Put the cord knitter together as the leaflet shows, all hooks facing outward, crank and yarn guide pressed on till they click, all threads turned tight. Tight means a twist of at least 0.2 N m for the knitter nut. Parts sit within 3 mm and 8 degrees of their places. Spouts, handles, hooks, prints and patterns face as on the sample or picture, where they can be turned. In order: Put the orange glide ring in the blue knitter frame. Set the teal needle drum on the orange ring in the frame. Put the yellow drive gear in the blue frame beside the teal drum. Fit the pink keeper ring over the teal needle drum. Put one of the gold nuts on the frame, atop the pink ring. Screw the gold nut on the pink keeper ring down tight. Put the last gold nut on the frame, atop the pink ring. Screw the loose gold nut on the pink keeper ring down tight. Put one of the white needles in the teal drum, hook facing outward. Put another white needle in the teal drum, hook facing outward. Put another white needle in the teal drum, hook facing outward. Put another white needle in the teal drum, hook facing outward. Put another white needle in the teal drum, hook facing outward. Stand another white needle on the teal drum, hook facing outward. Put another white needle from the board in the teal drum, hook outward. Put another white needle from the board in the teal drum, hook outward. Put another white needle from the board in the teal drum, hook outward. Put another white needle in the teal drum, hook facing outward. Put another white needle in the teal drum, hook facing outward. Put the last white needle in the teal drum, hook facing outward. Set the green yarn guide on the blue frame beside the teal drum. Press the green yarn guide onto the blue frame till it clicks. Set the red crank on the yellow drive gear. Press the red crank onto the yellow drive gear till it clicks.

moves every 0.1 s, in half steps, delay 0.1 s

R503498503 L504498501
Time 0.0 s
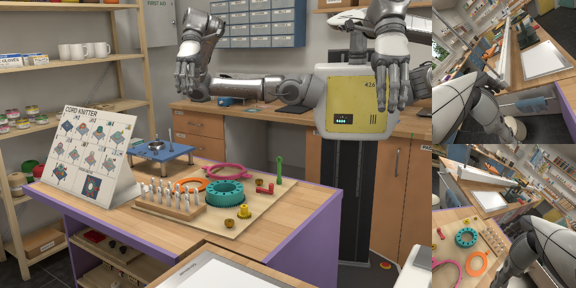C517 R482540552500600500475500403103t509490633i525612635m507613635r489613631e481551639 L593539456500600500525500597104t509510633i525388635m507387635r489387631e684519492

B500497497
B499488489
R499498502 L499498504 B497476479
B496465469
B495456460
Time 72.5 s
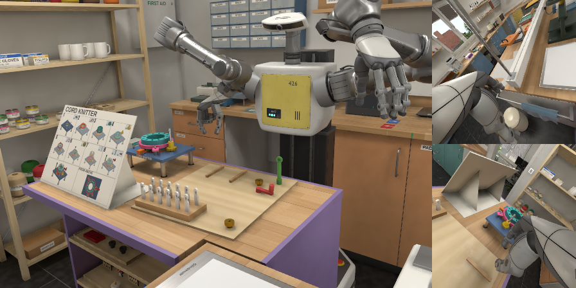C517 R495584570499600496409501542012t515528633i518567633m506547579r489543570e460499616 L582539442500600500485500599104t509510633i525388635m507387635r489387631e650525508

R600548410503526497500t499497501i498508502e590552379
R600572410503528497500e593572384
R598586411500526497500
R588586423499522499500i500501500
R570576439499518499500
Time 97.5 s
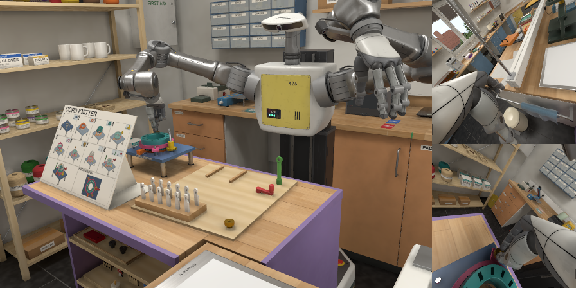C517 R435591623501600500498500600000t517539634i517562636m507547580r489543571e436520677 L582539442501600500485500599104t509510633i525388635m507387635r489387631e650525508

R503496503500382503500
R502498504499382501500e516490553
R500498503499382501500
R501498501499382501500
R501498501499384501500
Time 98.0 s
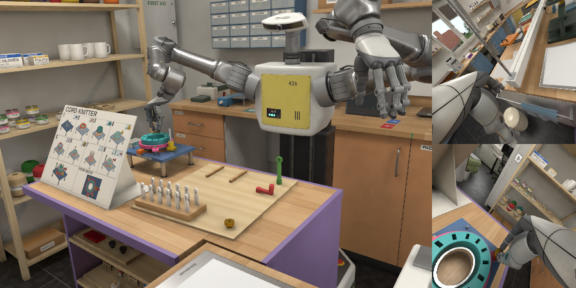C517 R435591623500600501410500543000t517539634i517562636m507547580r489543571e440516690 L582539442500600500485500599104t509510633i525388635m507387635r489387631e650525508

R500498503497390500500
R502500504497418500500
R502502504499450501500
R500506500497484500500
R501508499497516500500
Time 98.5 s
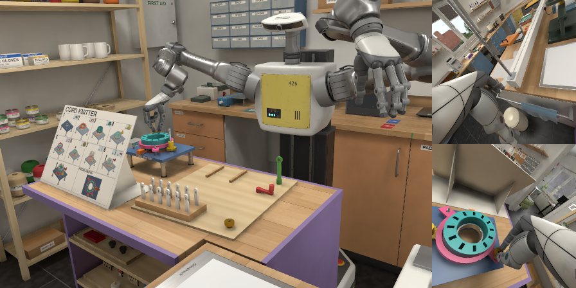C517 R435592623499600501404500471000t517539634i517562636m507547580r489543571e450523715 L582538442500600500485500599104t509510633i525388635m507387635r489387631e650525508

R503506500499556499500i500501500
R501506501500590500500
R500506500501610499500e451466367
R500506500501618499500t500499500
R501506501501620501500
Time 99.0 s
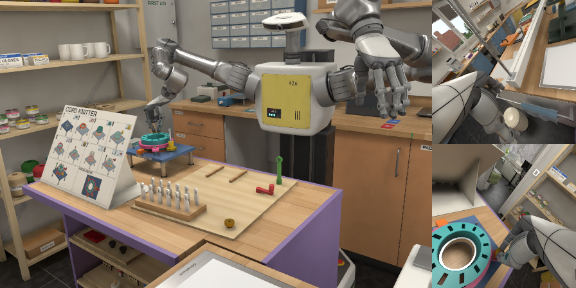C517 R435592623501600500408501539000t517539634i517562635m507547580r489543571e442518697 L582539442500600500485500599104t509510633i525388635m507387635r489387631e649525508

R503506503503620500500e478498406
R503506503503620500500i500502501
R501506501503620500500i499501501
R501506501500618500500e489516471
R501506501500618500500
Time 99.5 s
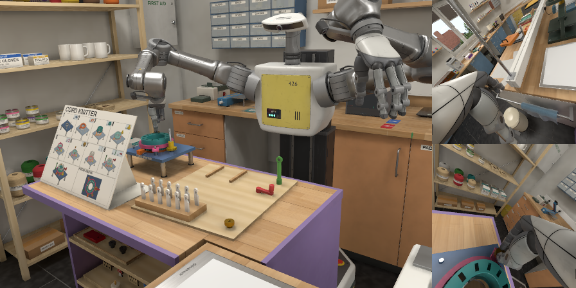C517 R435592623500600501493499600001t517538634i517563636m507547580r489543571e437518677 L582539442500600500485500599104t509510633i525388635m506387635r489387631e650525508

R501506501499620499500
R501506501499620499500
R501506501500620500500i500500499e503514541
R500506500500620500500
R500506500497620500500
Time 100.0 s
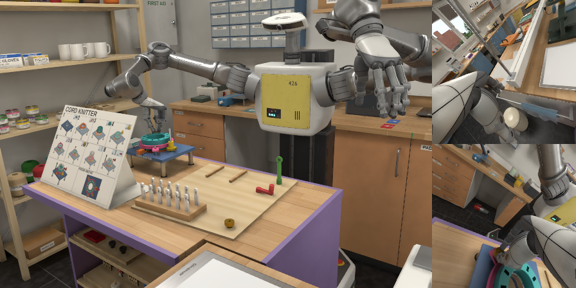C517 R435592623500600501586499552001t516538634i517563635m507547581r489543571e436522682 L582538442500600500485500599104t509510633i525388635m507387635r489387631e650525508

R499506501497618500500t500501500
R499506501499620501500
R499504501500618500500
R501504501499604499500
R501504501497584500500i499500501
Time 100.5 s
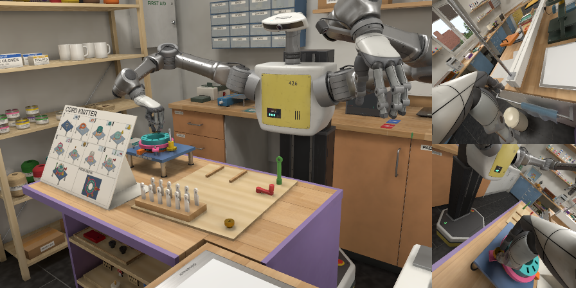C517 R435592622500600501586501450001t517538634i517563635m507547581r489543571e444525705 L582538442500600500485500599104t509510633i525388635m506387635r489387631e650525508

R501496501497550500500
R500490503499520499500
hold
hold
Ri500500499
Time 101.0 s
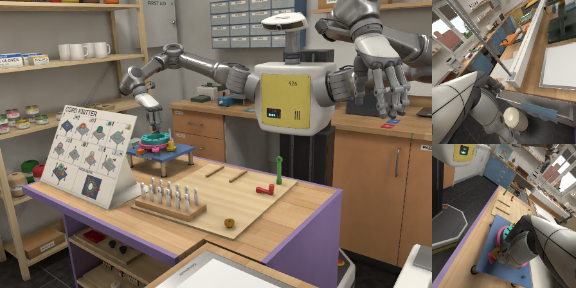C517 R435591622500600500567500426000t517539634i517563636m507547580r489543571e449525715 L581539442501600500485500599104t509510633i525388635m507387635r489387631e649525508

hold
R503498500500496500500
R503498500500476500500
R501498501500450500500
R501500501499418501500
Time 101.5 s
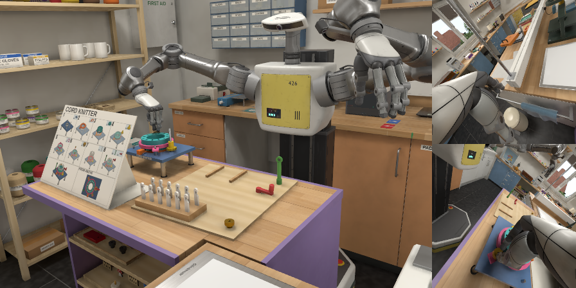C517 R435591623500600499576500434000t517539634i517562635m507547581r489543571e448525714 L582538442500600500485500599104t509510633i525388635m507387635r489387631e650525508

R503500500499394501500e454492406
R501498499501384501500
R503496500501382501500
R504498501503382500500
R503498503501382501500e481488414
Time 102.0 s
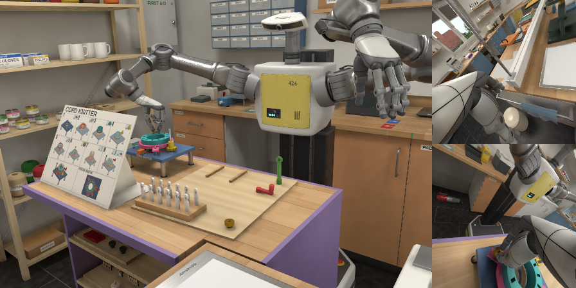C517 R435592623501600498596500527000t517539634i517563635m507547581r489543571e439524693 L581539442501600500485500599104t509510633i525388635m507387635r489387631e650525508

R501496501501382501500
R501496501503382503500
R503498500503382503500
R503498500501382501500e502480474
R501498501500382503500
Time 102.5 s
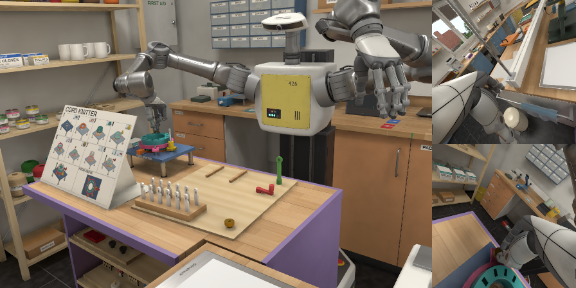C517 R435592623501600499520500598000t517539634i517563635m507547581r489543571e436521678 L582539442500600500485500599104t509510633i525388635m506387635r489387631e650525508

R501496501500382503500
R500496503500382503500
R500498503500382500500e516490553
R501498501500382500500
R503498503499382501500
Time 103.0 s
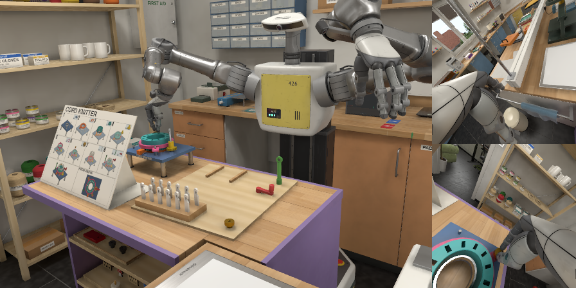C517 R435592623502600501421501562000t517539634i517563635m507547581r489543571e439517685 L582539442500600500485500599104t509510633i525388635m507387635r489387631e650525508

R503498503499384501500
R502498504497390500500
R500500503497418500500
R501504501496452502500
R501508499497484500500
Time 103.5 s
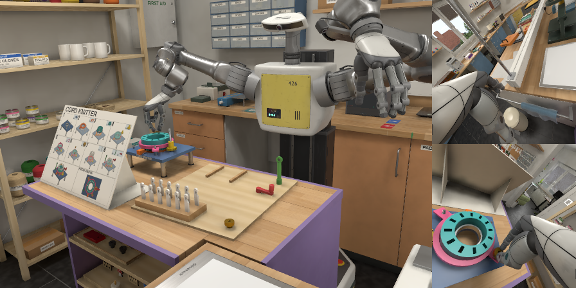C517 R435592623500600502403500476000t517539634i517563635m507547581r489544571e449522712 L582538443500600500485500599104t509510633i525388635m506387635r489387631e650525508

R500508500497514500500
R501506501499556499500i500500501
R501506501499592499500e452472390
R501506499500610500500
R503506500503618500500t500499500
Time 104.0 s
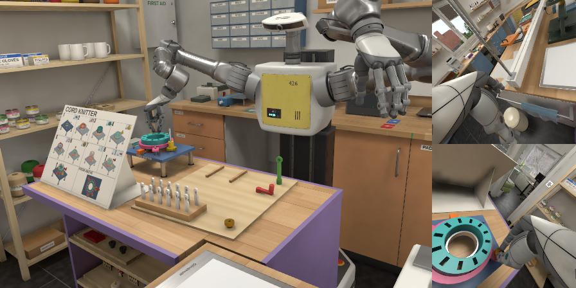C517 R435592623500600499402501518000t517539634i517562636m507547581r489543571e445520704 L582539442500600500485500599104t509510633i525388635m507387635r489387631e649525508

R503506503503620500500
R503508503503620500500i500501500e475502409
R503508503501620499500e483506430
R501506501501618499500e485514454
R501506501500618500500i499500500
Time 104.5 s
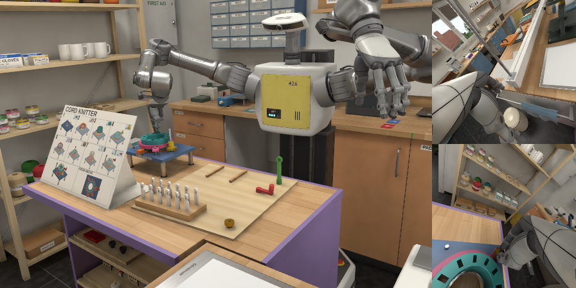C517 R435592623500600500471500596001t517538634i517563636m507547581r489543571e437518679 L582539442500600500485500599104t509510633i525388635m507387635r489387631e650525508

R501506501500620500500i499500500
R501506501499620499500e496518510
R501506501499620499500
R503506500500620500500
R500506500500620500500
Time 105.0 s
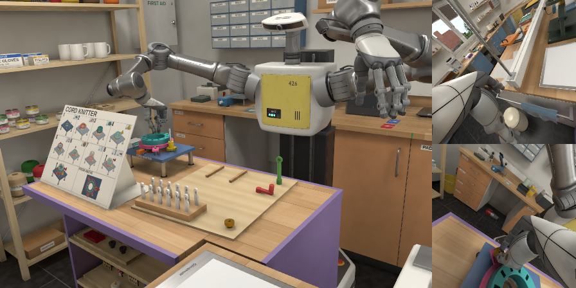C517 R435593623500600500572500569001t516538634i517562635m507547580r489543571e436522680 L582538442500600500485500599104t509510633i525388635m507387635r489387631e650525508

R500506500499620501500
R500506500497620500500t500501501
R499506501497620500500
R499506501499618499500i499502501
R500506503499604499500i499502501
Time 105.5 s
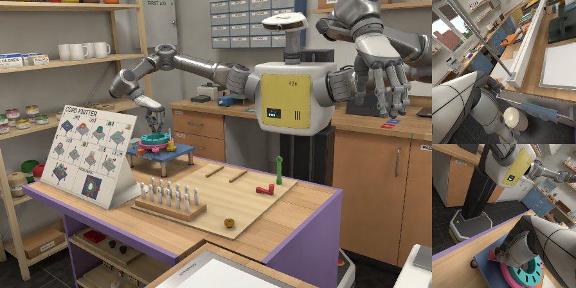C517 R435593622499600500595501468000t517539635i517562635m507547580r489543571e441525701 L582538442500600500485500599104t509510633i525388635m506387635r489387631e650525508

R501504501499584499500i499503501
R501498501499550499500
R503492503499520499500t500500499i499504501
hold
Ri500499499
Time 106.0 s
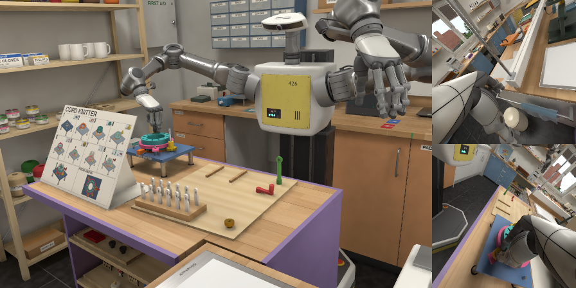C517 R435592622500600500567500426001t517539635i517564636m507547580r489543571e449525715 L582539442501600500485500599104t509510633i525388635m507387635r489387631e649525508

hold
hold
R501498501500476500500
R501498501501448501500
R500498500501418501500e459494424
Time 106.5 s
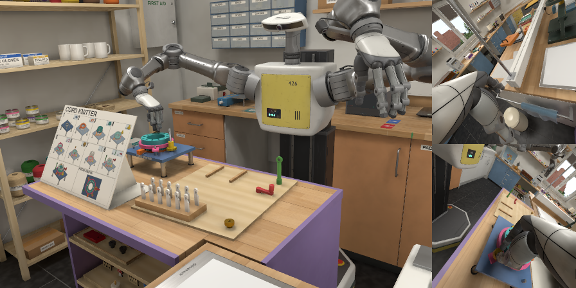C517 R435592623500600499575500434000t517539634i517562635m507547581r489543571e449525714 L582538442500600500485500599104t509510633i525388635m506387635r489387631e650525508

R501498499500394500500
R501496499500384500500
R503498500501382501500
R503498503501380501500
R503498503503382503500e480488413
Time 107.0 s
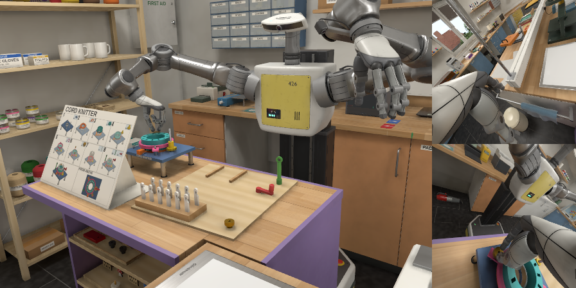C517 R435592623500600498596501527000t517538634i517562635m507547581r489543571e439524693 L581539442501600500485500599104t509510633i525388635m506387635r489387631e649525508

R503496500503382503500
R503496500503382503500
R501498501501380501500e498482458
R501496501501380501500
R501496501503382503500
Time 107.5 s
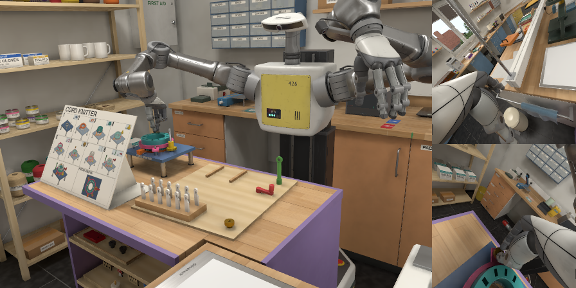C517 R435592623501600498519502598000t517538634i517563635m507547581r489543571e436521678 L582539442501600500485500599104t509510633i525388635m507387635r489387631e650525508

R501498501501382501500
R500498503501382501500
R500496503500382503500e516488553
R501496501499382501500
R501498501499382501500
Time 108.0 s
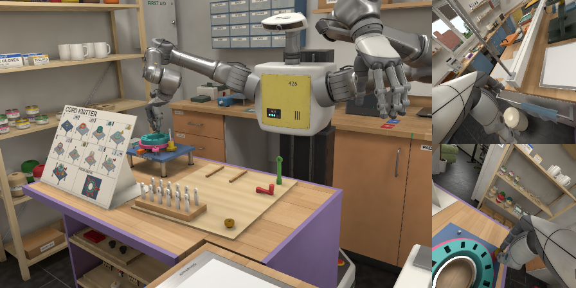C517 R435591623501600500422501562000t517538634i517563635m507547581r489543571e439517686 L582539442500600500485500599104t509510633i525388635m506387635r489387631e650525508

R500498503499384501500
R500498503499390501500
R501500501497416500500
R501504501497450500500
R501506501497486500500
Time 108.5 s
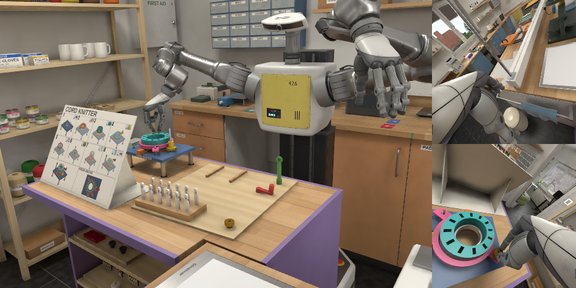C517 R435592623500600501403500475000t517538634i517563635m507547581r489544571e449522713 L582538442500600500485500599104t509510633i525388635m506387635r489387631e650525508

R501508501497516500500
R503506500499554499500
R503504500500590500500i500501501e449474390
R500506500501610499500
R500506500503618500500
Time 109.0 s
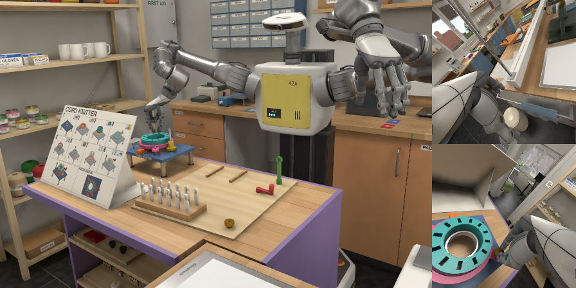C517 R435592623500600499402500518000t517539634i517562635m507547581r489543571e445520704 L582538442500600500485500599104t509510633i525388635m506387635r489387631e649525508

R501506501503620500500e467490385
R503506503503618500500
R503506503500618500500i499502501
R503506503500620500500
R501506501501620499500e489516471
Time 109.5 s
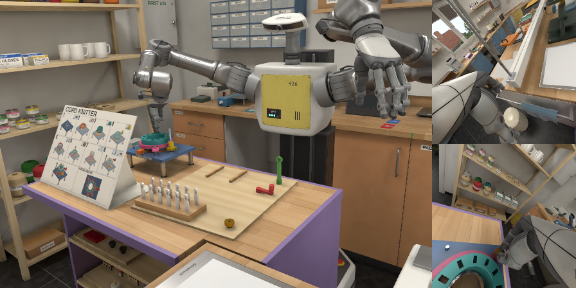C517 R435592623500600499471501596000t517538634i517562636m507547580r489543571e437519680 L582539442500600500485500599104t509510633i525388635m507387635r489387631e650525508

R501506501501618499500i499502500
R503506500500618500500
R503506500499620499500
R500506500499620499500e505512542
R500506500499620501500
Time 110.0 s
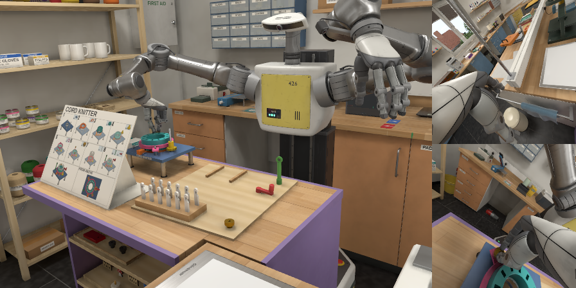C517 R435593623500600500572500569000t517538634i517563635m507547581r489543571e435523680 L582539442500600500485500599104t509510633i525388635m507387635r489387631e650525508

R500506500499620501500
R499506501497620500500
R499506501497620500500
R499506501499616499500
R499506501499604499500t500500501
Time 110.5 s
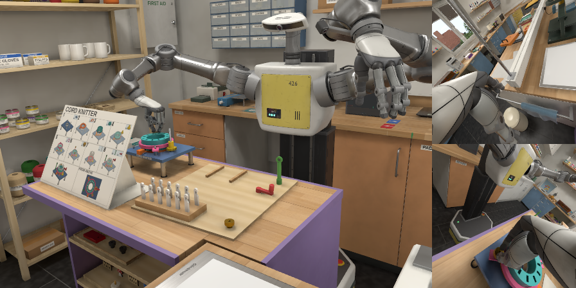C517 R435593623499600500595501468000t517539634i517562635m507547581r489543571e441525700 L582538442500600500485500599104t509510633i525388635m507387635r489387631e650525508

R500504500499584499500
R500498500500552500500i499503501
R501492501
R501492501t500499500
R501494501497502500500i500500499
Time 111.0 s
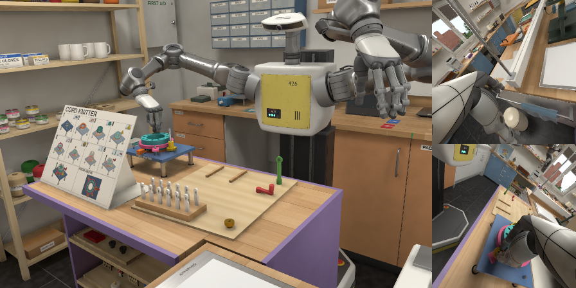C517 R435592622500600501567501426001t516539635i517564636m507547581r489543571e449525715 L582539442501600500485500599104t509510633i525388635m506387635r489387631e649525508

Ri500499499
Ri500499500
R503498500500496500500
R503498500500474500500
R501498501500448500500
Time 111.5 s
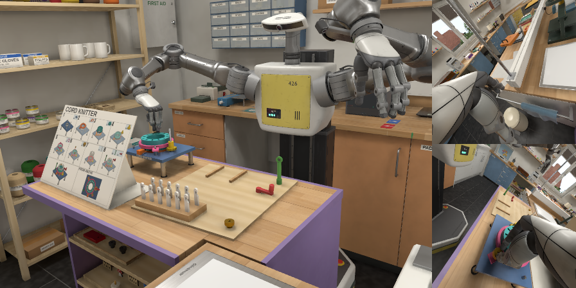C517 R435592623500600500569500427001t516538635i517563636m507547580r489544571e449525715 L582538442500600500485500599104t509510633i525388635m507387635r489387631e650525508

R501500501501420501500e460494428
R501500501501396501500
R503496500500384500500
R503498500501382499500
R503498500501380501500e471492402
